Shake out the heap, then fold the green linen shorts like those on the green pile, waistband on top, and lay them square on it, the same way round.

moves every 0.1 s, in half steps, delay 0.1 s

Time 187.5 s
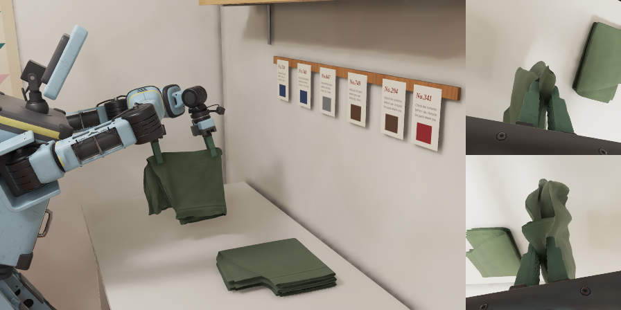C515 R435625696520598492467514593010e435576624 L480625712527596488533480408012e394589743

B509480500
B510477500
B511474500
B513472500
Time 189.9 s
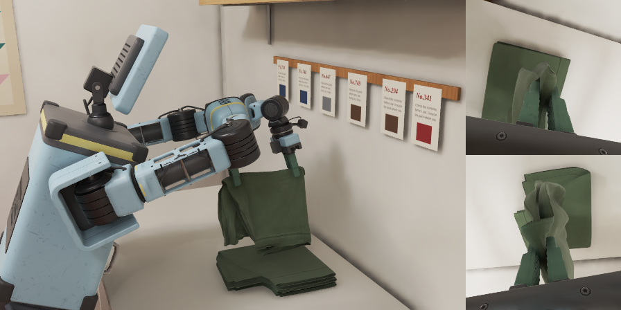C515 R500625631520598492467514593010e501576559 L546625647527596489533480408012e459589677

B509481500
B508484500
B506487500
B504490500
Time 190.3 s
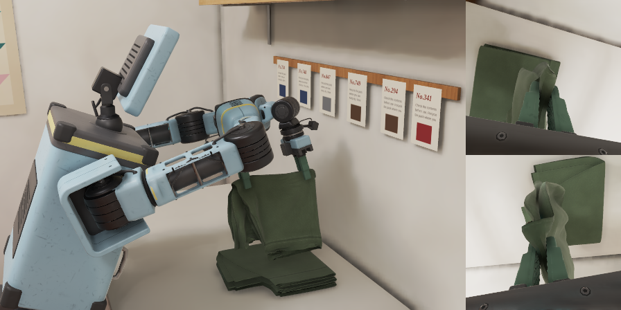C515 R507625624520598492467514593010e508576552 L553625640527596489533480408012e466589671

B503493500
hold
hold
hold
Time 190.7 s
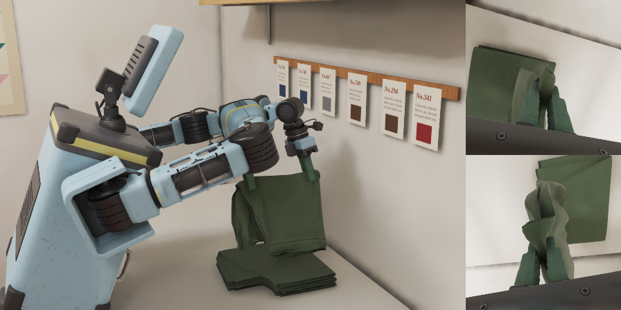C515 R510625621520598492467514593010e510576549 L555625637527596489533480408012e469589668

hold
hold
hold
R500500500
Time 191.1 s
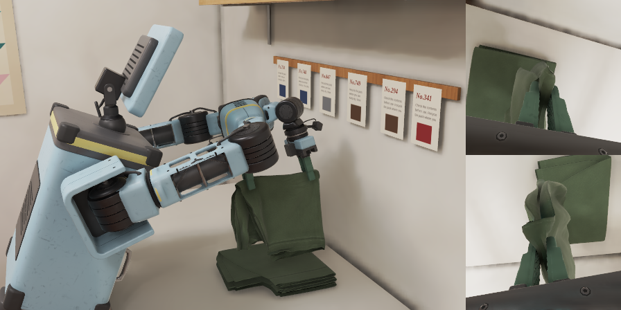C515 R509625622520598492467514593010e510576549 L555625638527596489533480408012e468589668

hold
hold
hold
hold
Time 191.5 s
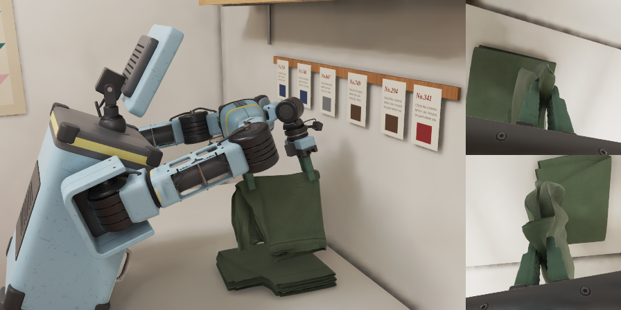C515 R509625622520598492467514593010e510576549 L555625638527596489533480408012e468589668

hold
hold
hold
hold
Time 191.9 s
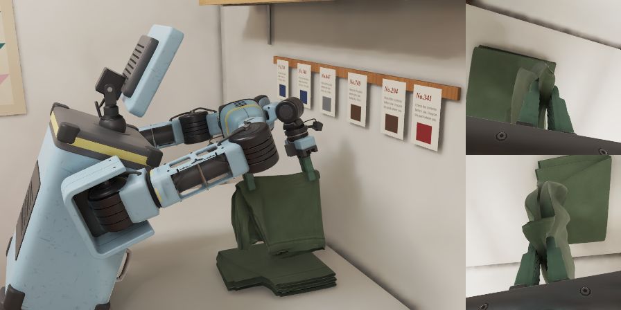C515 R509625622520598492467514593010e510576549 L555625638527596489533480408012e468589668

hold
hold
hold
hold
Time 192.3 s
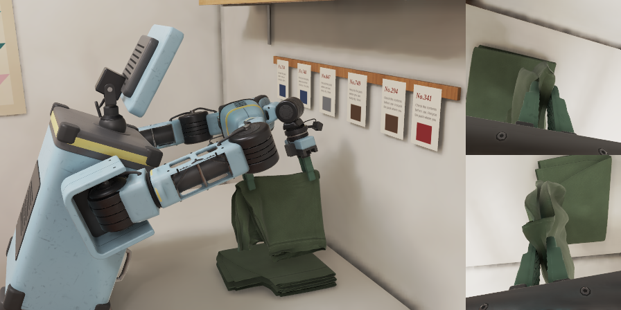C515 R509625622520598492467514593010e510576549 L555625638527596489533480408012e468589668

hold
hold
hold
hold
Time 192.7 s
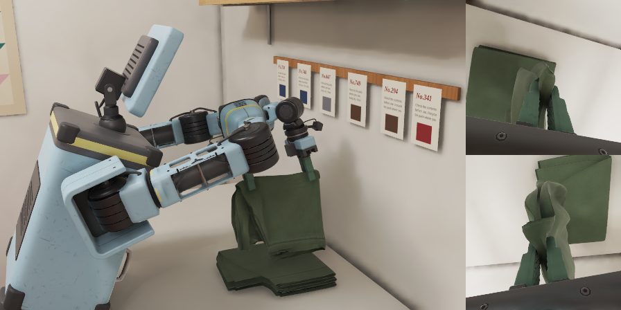C515 R509625622520598492467514593010e510576549 L555625638527596489533480408012e468589668

R502498490 L502500490497500497500
R506498479497500500500 L507500481496500495500
R511498467496500498500 L512500468495500494500
R514500458494500500500 L516500457491502492500
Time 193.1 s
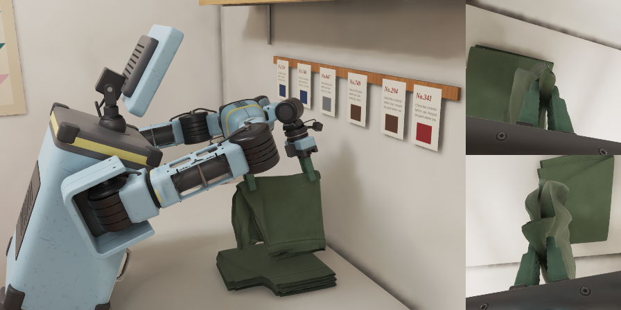C515 R510625620520598491467515593010e510576548 L555625636528595487532478408012e469589668

R514500456494500500500 L516500454489502491500
R514500456494500500500 L516500454489500491500
R514498456496502498500e498486462 L517500456489500491500
R514498456496502498500e493474461 L517500456491502489500
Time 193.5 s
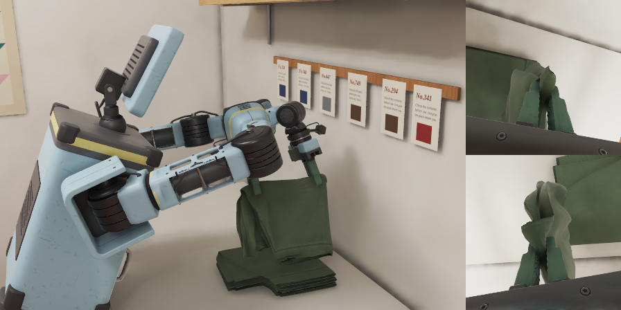C515 R513626610521597488467519592010e511576540 L559625626534592480530469410011e470591664

R513498454494500500500e494480463 L516500454491502489500
R513500454494500500500e497492463 L514502456489500491500
R516498457493500498500 L517498456489500491500
R514500458 L517500459491500492500
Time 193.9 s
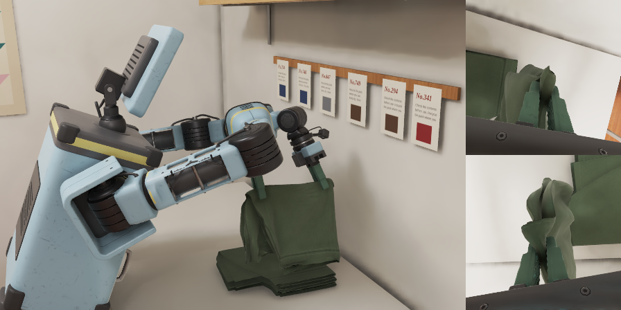C515 R516625600521596484467522592010e510572532 L562625616540588473527461412011e470593660

R511498464496500498500 L513498467493500492500
R509498474 L509500476495500494500
R504498489 L505500488
R500498497
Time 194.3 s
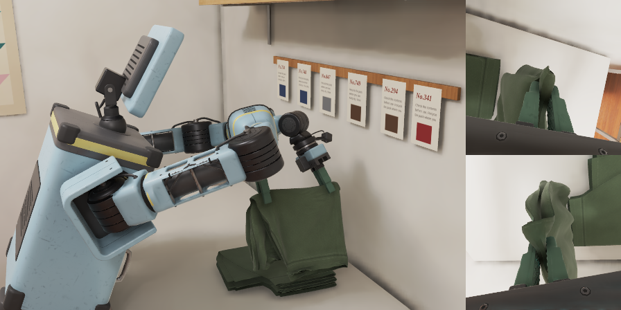C515 R519626592522596481468525591010e510573525 L565626609544584468525454414011e471594656

hold
hold
hold
L500500500
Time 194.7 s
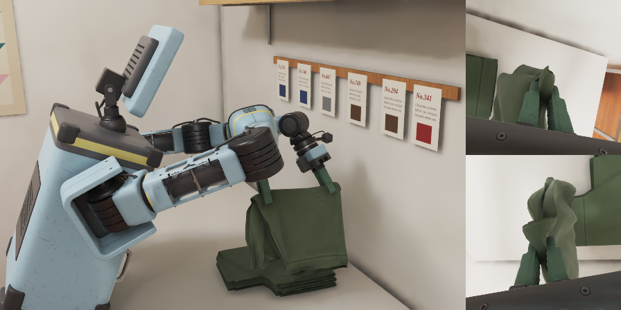C515 R519626592522596481468526591010e510573525 L565625608544584467525454415011e471594655

hold
hold
hold
hold
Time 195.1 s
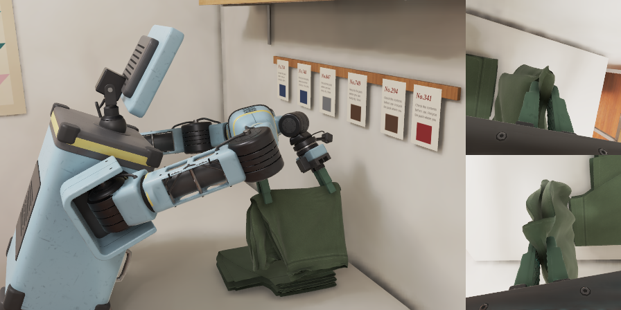C515 R519626592522596481468525591010e510573525 L565626608544584468525454415011e471594655

hold
hold
Re505514503
Re511530504
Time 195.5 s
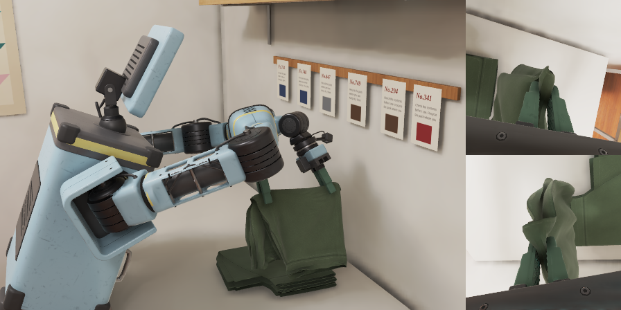C515 R519626592522596481468525591010e510573525 L565626608544584467525454415011e471594655

R500500500e511532504 L500500500
R498510504e507518508 L498510504
R495516510e502502511 L496514511
R493522517499500498500e499488517 L495522515500502497500
